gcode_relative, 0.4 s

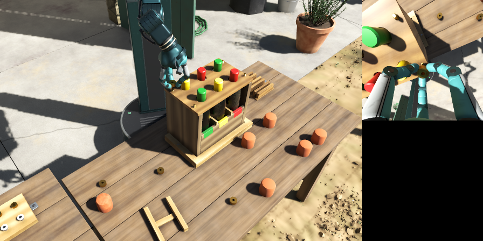R 614 -12 314, -1 -1 -100, -45 -89 2, 21, tips 0 -18 151, 16 9 151, -17 10 151. Base. Camera 1495 -174 1037, -68 15 -72, 22 98 0

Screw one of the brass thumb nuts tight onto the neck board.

G91 G1 X0.7 Y1.7 Z-9.8 A-0.1 B-0.5 C0.0 S5.6
M100 (index) 0.0 1.0 0.0
